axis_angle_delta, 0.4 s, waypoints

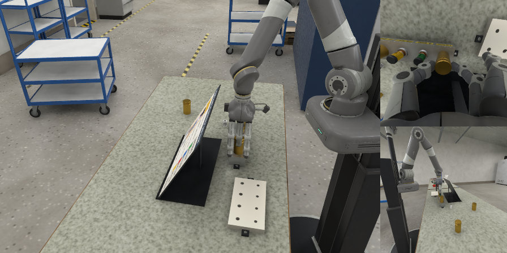R 422 -35 114, 0 0 -100, 21 98 0, 32, tips 0 -30 175, 30 97 175, 0 26 178, -30 99 175. Base. Camera 652 1032 854, -3 -84 -54, -100 5 -2

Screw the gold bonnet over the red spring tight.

position: 0.0 0.0 0.1; rotation: 0.01 0.00 -1.00 21.5; gripper: 1.7; thumb: 0.0 2.3 -0.8; index: 0.0 -0.2 0.1; middle: 0.0 -3.4 -1.5; ring: 0.0 -0.3 0.1
base: 0.0 0.0 0.0
